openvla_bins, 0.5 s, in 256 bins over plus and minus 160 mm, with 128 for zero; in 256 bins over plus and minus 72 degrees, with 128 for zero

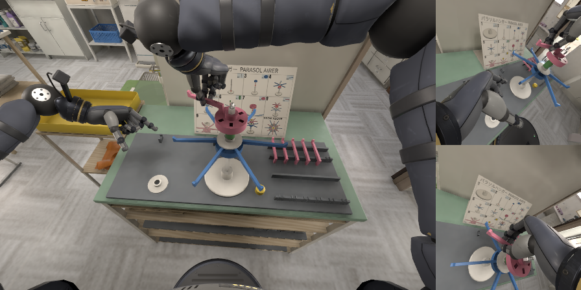R -32 -122 463, 4 62 78, 48 -70 53, 3, tips 15 35 125, 24 54 125, 6 53 125, -10 43 56, -22 41 51. L -219 -25 508, 67 73 11, -45 53 -72, 66, tips 15 9 124, 15 -101 125, 7 -43 74, -10 -40 66, -21 -39 60. Base. Head 0 51. Camera 627, 0 -63 -78

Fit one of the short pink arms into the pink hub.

129 131 132 128 125 133 0 128 128 128 128 128 128 128 128 128 128 128 128 128 128 128 128 128 128 128 128 128 177 128 128 128 128 128 128 128 128 128 128 128 128 128 128 128 128 128 128 128 128
